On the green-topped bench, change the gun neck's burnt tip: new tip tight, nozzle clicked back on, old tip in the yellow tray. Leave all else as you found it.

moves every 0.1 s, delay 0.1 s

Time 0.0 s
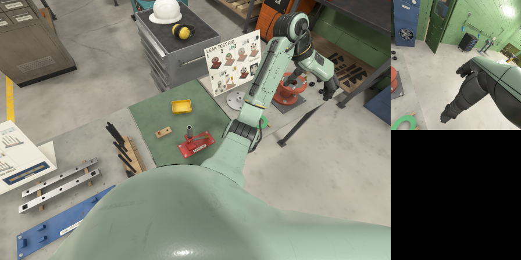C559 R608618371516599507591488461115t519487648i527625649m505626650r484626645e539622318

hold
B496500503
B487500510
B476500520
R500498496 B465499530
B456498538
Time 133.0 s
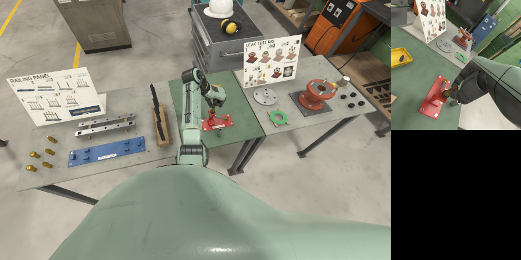C559 R528683403499600502599500512000t519542649i523567651m508554575r487552568e500643307

R499500501498534500500
R499500501499529500500
R499500501499526500500t506517494
R499500501499522501500
R499500501499512501500
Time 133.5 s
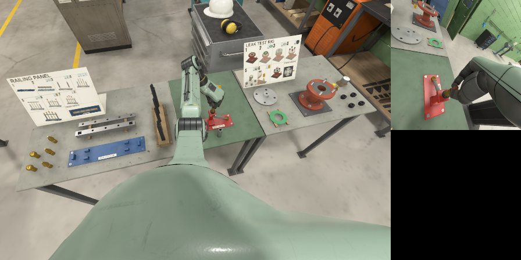C559 R528683403501600501587500451000t519543648i523567651m508554575r487552568e499623327

hold
hold
Rt506514495i502485494
R499500501499499501500t502506498i500494498
R500500501499498501500t499500500i500501500
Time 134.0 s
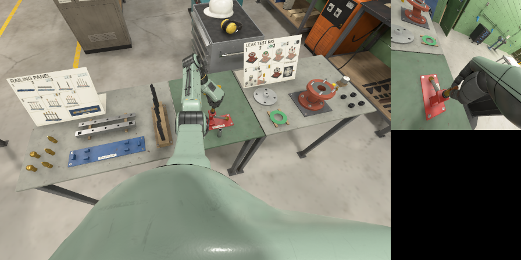C559 R527683403500600500586500449000t519542648i523568651m508554575r487552568e499622329

R500499501500496501500t500499500
R499500500500491500500
R499500499500485500500t501499500i500500499
R499500500500477500500t501498500i500502500
R499500500500470500500t500494500i499506499m500500502r500499502
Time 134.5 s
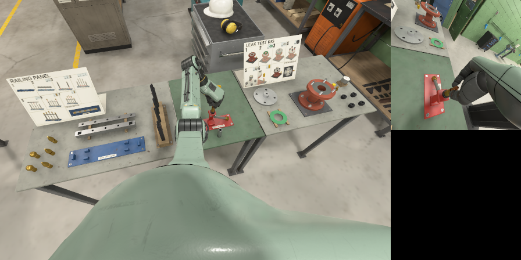C559 R527683403500600500596500471003t519540648i523571651m508554575r487552568e499630321

R500501499500466500500t500495500i498507499m500499506r500498506
R500501499500463500500t500498500i498505499m500496507r500499506
R500500500500461500500i499501500m500499505r500499507
R500500500500461500500m500500503r500499506
R501501500501461500500m500500503r500498505
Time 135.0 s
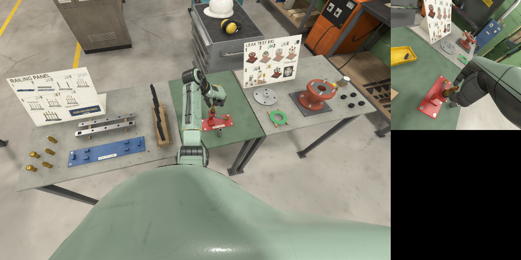C559 R527683403500600499594500534009t519536648i521577650m508552582r487550576e500644307

R500501500501462500500m500500503
R500501499501464501500m500500503
R500500500501465501500m500500503
R500500500500466501500m500500503
R500501500500466501500
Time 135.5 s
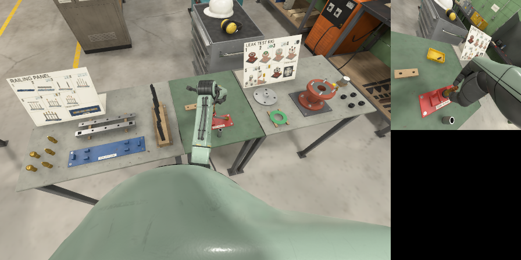C559 R527683403501600500549500587008t519536648i521576650m508552587r487548580e506652293

R500501501501466501500m500501502
R500501501500466501500
R500500500500466501500
R501500500500465502500
R500501500499465502500
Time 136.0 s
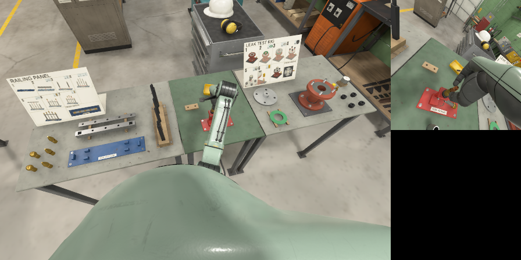C559 R527683402501600500479500598009t519536648i521576650m508552589r487548580e515650295

R500500501499464501500
R500500501500463501500
R500499500499462502500
R500499500499462501500
R500499500499464501500
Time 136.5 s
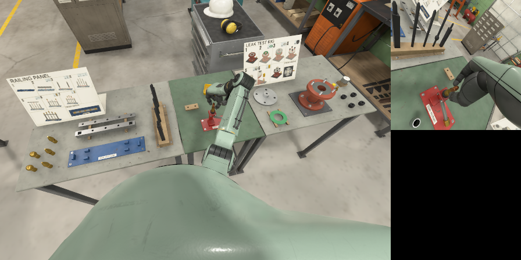C559 R527683403501600501420501560009t519536648i521576650m508552589r487548580e524638309

R500499499499477501500
hold
R500499499
hold
hold
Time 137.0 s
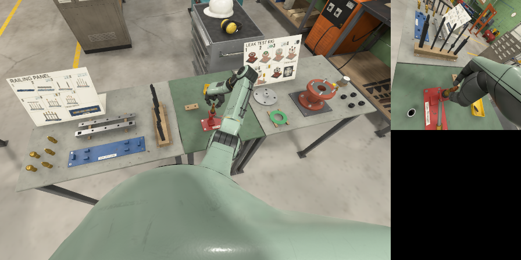C559 R527683403500600500409500542009t519536648i521576650m508552589r487548580e527633314

hold
Rt500502500i500498500
Rt500504500i500496500
Ri500496500
Rt500504500i500496500
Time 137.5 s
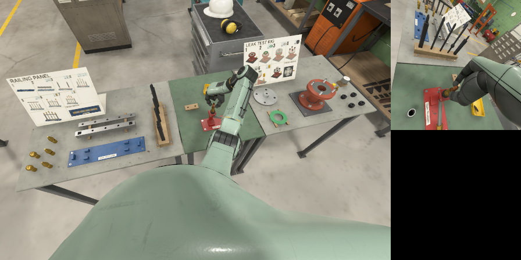C559 R527683403500600500409500543004t519539648i521573650m508552589r487548580e527633314

Rt500503500i500496500
Rt500503500i501496500
Rt500499500i501495500
Rt501504498i501495498m500500499r500500499
Rt501511497i501489496m500500496r500500497
Rt502517495i503485494r500500496
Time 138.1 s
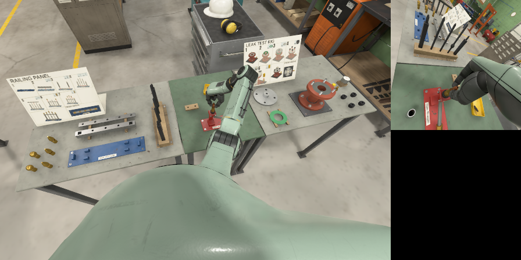C559 R527683403500600500410500543000t520541648i522569650m508553589r487548579e527633314

R500500500500507500500m500500496r500500496
R500500500500522500500t501516495i502484494m500500496r500500496
R500500500500533500500m500500496r500500497
R499500500500537500500i502484494m500500496r500500497
R500500500501538500500m500500496r500501497
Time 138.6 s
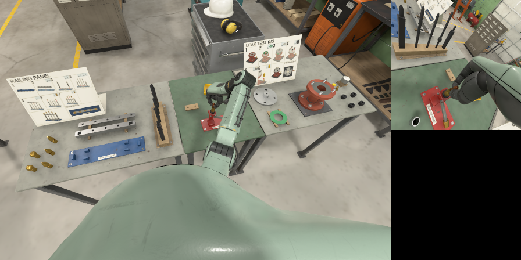C559 R528683403500600499436501577000t519543648i522568650m508553581r487548572e522643304

R500501500501537499500
R500500500500535499500t503516495m500500497r500501497
R500500500500534500500
R500500500500534500500m500501498r500501498
R500500500500534499500
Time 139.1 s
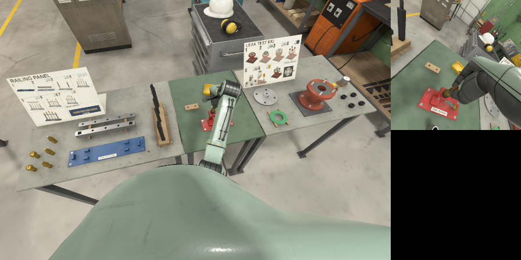C559 R528683402499600499500501600000t519543648i522568650m508553577r487550568e513651293

R500500500500533499500m500501499r499502499
R499500500500533499500
R500500500500533499500
R500500500500533499500
R500500500500534499500
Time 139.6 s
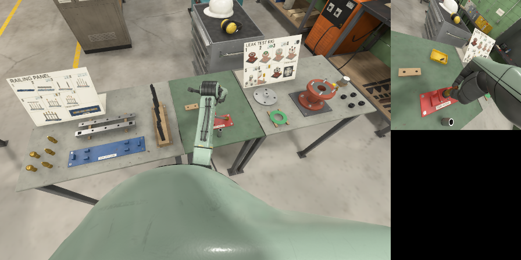C559 R528683402499600500554500584000t519543648i522568650m508554576r486552567e507652293

R500500500500535500500
R500500500499536500500
R500500501499538500500
R500500501499539500500
R500500500499538499500
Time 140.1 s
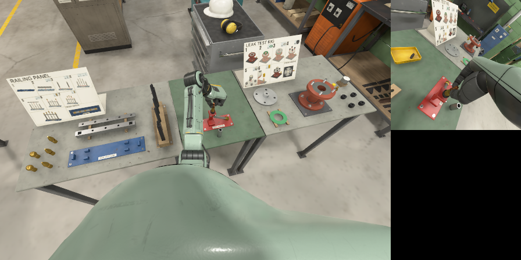C559 R528683403499600501596501529000t519543648i522568650m508554576r486552567e501646304

R500500500499537499500
R500500500499534500500
R500500500499529501500
R500500500499526501500
R500500500500524501500
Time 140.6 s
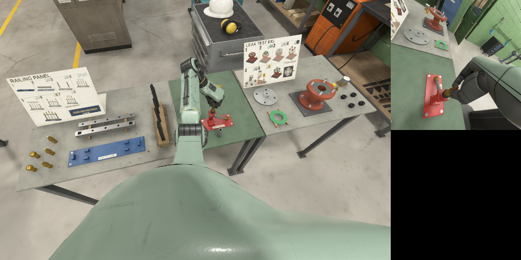C559 R527683403500600500592500461000t519543648i522568650m508554576r486552567e499627324

R500500500500515500500t504516495i502485495
hold
hold
hold
hold
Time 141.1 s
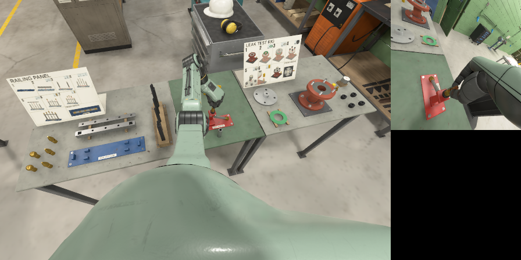C559 R527683403500600500586500449000t519543648i522568650m508554576r486552567e499622328

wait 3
Rt502508498i501492498
Rt499500500i500499500
R500500500500498500500t500499500i500501500
R500500500500496500500
R500500499500491500500t501500500i500501500
R500500499500485500500t501499500i500501500
R500500500500477500500t500495499i499505499m500500501r500500501
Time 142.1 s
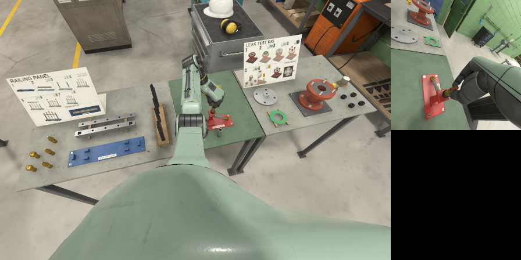C559 R528683402500600500590500456002t519541649i521570651m508554576r486552567e499625326

R500500500500471500500t500494499i499505499m500501504r500498505
R500501499500467500500t500497500i499504500m500498508r501497508
R499501500500463500500m500499505r501497508
R500500500501462500500m500499507r500499506
R500500500501461500500m500500506r500500504
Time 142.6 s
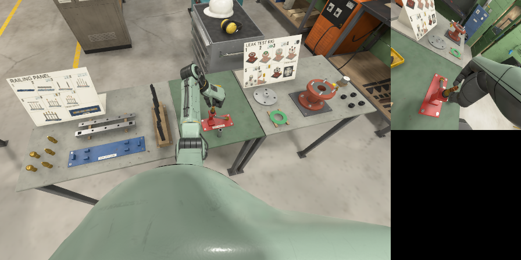C559 R527683402500600499598500519009t519536648i521576650m508553583r487548576e500644306

R500500500501461500500m500499504
R500500500501462501500m499500502
R501501500500464501500m499500502r500500501
R500501500501465500500
R500500500501465501500m500500501
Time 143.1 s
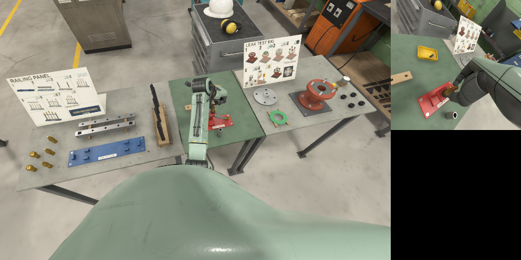C559 R528683402500600499566501575008t519536648i521576650m508552589r487548579e504651295

R500500500500466501500
R500500501500467501500
R500501501500467501500
R500500501500467502500
R500499500500466502500
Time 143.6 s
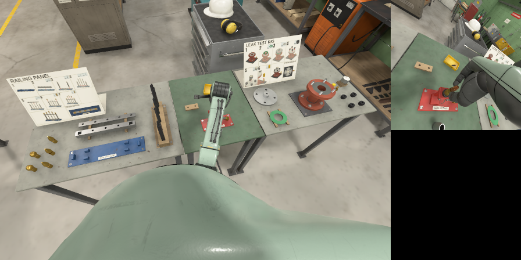C559 R527683402501600499500501600008t519536648i521576650m508552590r487548580e513651293

R500500500500465501500
R501500501500465501500
R501500500499464502500
R500500500499463502500
R500499500499463501500
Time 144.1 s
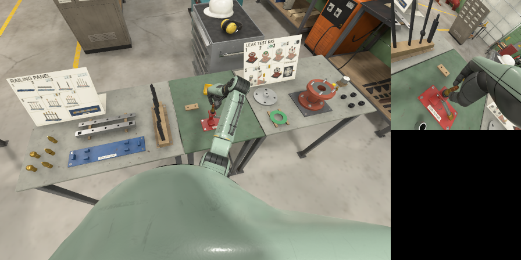C559 R528683402501600500437501578008t519536648i521576650m508552590r487548580e522642305

R500499500499464501500
R500499500500471501500
R500499500500486501500
hold
hold
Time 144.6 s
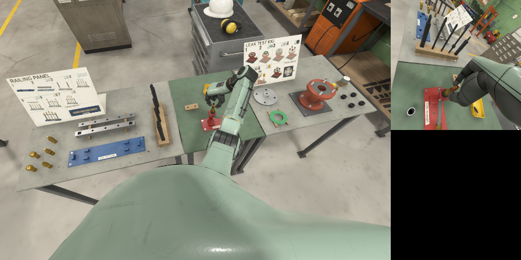C559 R527683402500600501408500539008t519536648i521576650m508552590r487548580e527632314

hold
Rt500502500i500496500
Rt500504500i501495500
Ri501494500
Rt500504500i501494500
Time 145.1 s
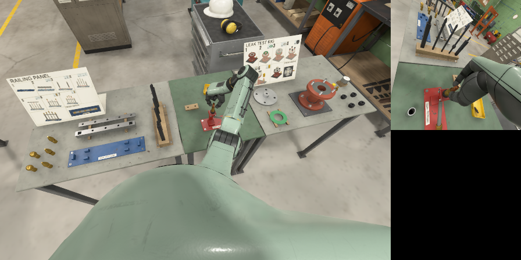C559 R528683402500600500408500540004t519539648i521572650m508552590r487548580e527632315

R499499500500499500500t500504500i500499500
hold
Rt500501500i500495499
Rt501507498i502488497m500500498r500500498
Rt501514495i503482494m500499496r500500496
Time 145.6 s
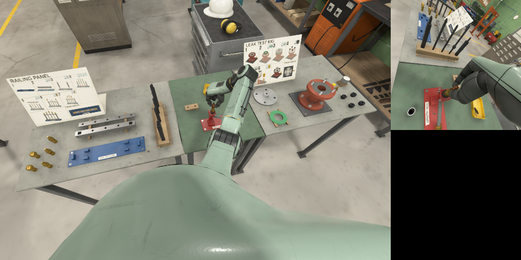C559 R527683402500600500408500539000t520542649i521570651m508552590r487548580e527632315

Rt501516494i503481493
R501500499500507500500t501517494i503481493m500500496r500500496
R501500499500522500500m500500496r500500497
R501500499500533500500m500500496r500500497
R501500500500537500500t503516495m500500496r500501497
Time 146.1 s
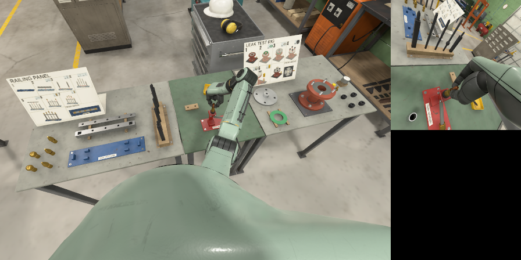C559 R527683402500600500419500558000t518543648i522568651m508552583r487549574e525636311

R501500500500538499500
R501500500500537499500i503482493m500500496r500501497
R501500499500536500500
R500500499500535500500m500501497r500501497
R500500499500534499500
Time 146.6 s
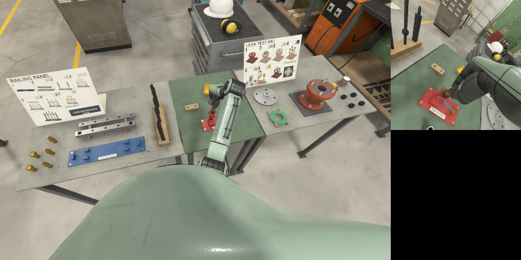C559 R527683402499600499483500598000t518543648i522568650m508552577r487550569e515650294

R500500499500534499500
R500500499500534499500m500501499r500501499
R500500499500533499500
R500500499500533499500
R500500499499534499500
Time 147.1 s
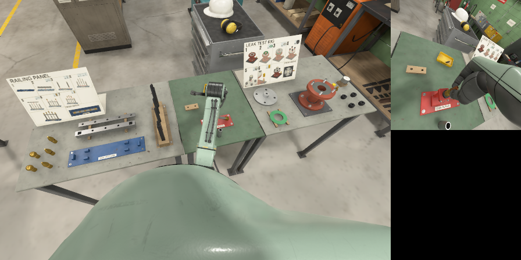C559 R527683402499600501545500589000t519543648i522568650m508554576r487551567e507652292

R500500499499535499500
R500500499499535499500
R499500499499536499500
R499500499499537499500t504517495
R499500499499534499500
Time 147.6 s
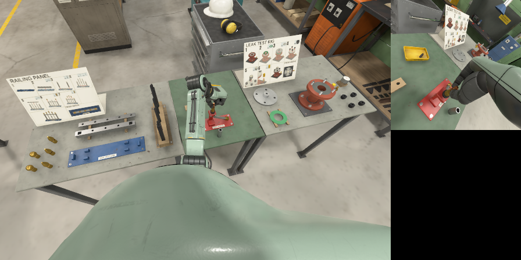C559 R528683402499600501589500546000t519543648i522567650m508554576r487551567e502649299

R499500499499529500500
R499500499499520500500
R499500499499509500500
hold
hold
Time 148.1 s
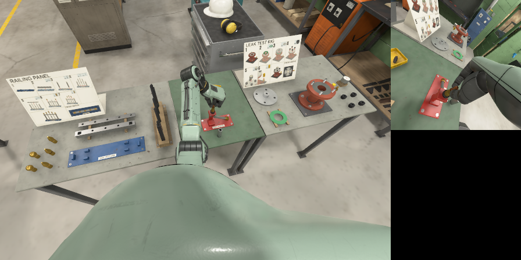C559 R527683402500600500600500509000t518542648i522567650m508554576r487551567e499641310

R499500499499502500500t506521492i504479491r500500501
R499500499500506500500t507534485i507467484m500500501
R499500499500510500500t508540480i508461478
R499500499499513500500i508460478m501500500
R499500499499515501500t509540480m500500499
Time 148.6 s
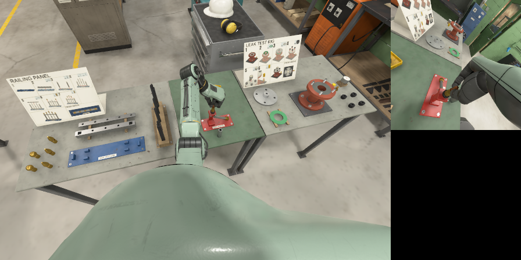C559 R528683402500600500600500497000t517544648i522567650m508554577r486551568e499639312

R499500499500515501500r500500499
R500500499500515500500
R499500498499515500500
R499500498499513501500t513540480i508461478
R499500499500512501500
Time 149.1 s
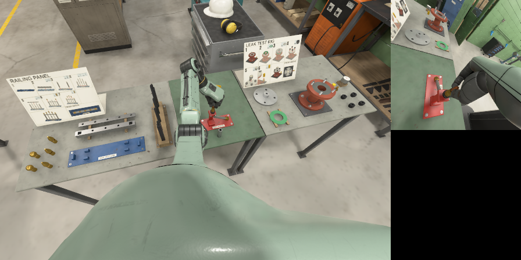C559 R528683402500600500595500467000t515544648i522566650m508554576r487551567e499629322

R499500498500512501500
R499500498499511501500
R499500499499510501500
R499500499500510500500t515540480
R499500499500509501500
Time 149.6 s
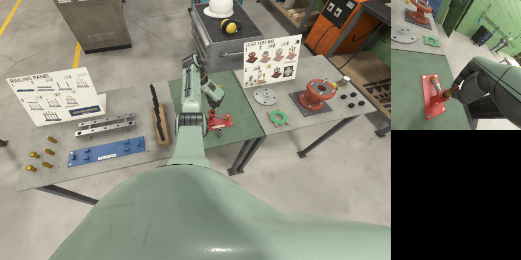C559 R528683402500600500587500450000t514544648i523566650m508554576r487551567e499623327

R499500498500509501500
R499500499499508501500
R499500499499507501500t517540479i507462479
hold
hold
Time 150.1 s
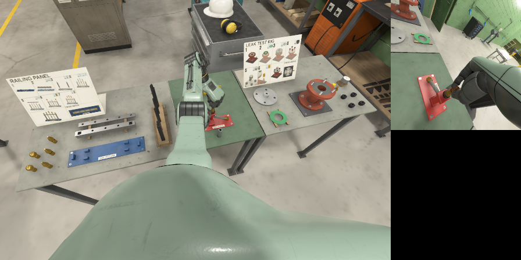C559 R528683403501600500579500438000t514543648i523566650m508554576r487551567e500615333

Rt514531487i504471486
Rt505511497i501490496
Rt500499500i499500500
Ri499501500
R498500499
Rt501500500i500501500
Rt501498500i500503500
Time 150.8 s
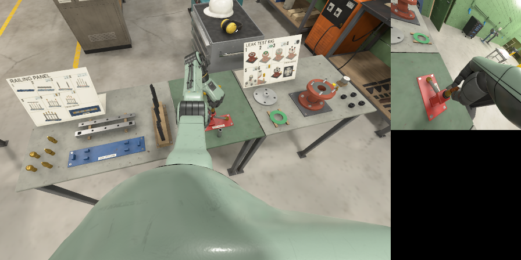C559 R528683402500600500578500438001t513541648i523568651m508554576r487551567e500615333

Rt503494500i499507499m500499503r500499504
Rt505491500i498511498m500500505r500499506
Rt504491501i497514499m500499509r500499506
Rt503491501i498511500m500499507r500499506
Rt502492501i499508501m500501504r500499506
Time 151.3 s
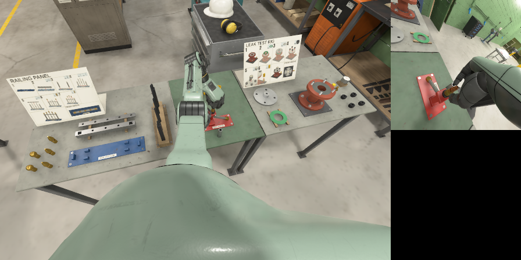C559 R527683402500600500578500438019t518530649i520584649m508552585r487550574e500615333

Rt501495500m500500503r500499505
Ri499502500m500500503r500499503
hold
Rm500500502
hold
R500498500
R500497500m500500501
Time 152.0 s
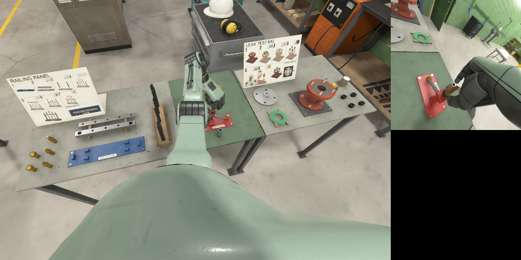C559 R527683402500600500579500438026t519525649i519588650m508552589r487548580e500615333

R500496499503497499500
R500494498505494499500
R500493496506493499500
R501493497506493499500
R501494498505493499500
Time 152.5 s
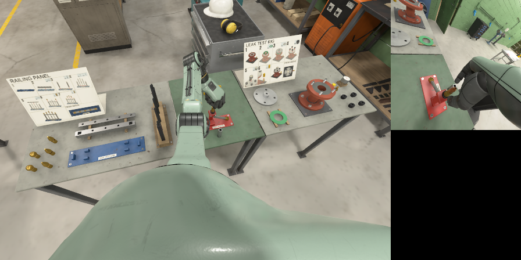C559 R528680402500600507584504445026t519525649i519588650m508552589r487548580e500627324

R501493498506493499500
R502493495508491499500
R503492492509489499500
R504492490509488498500
R506495486509488498500
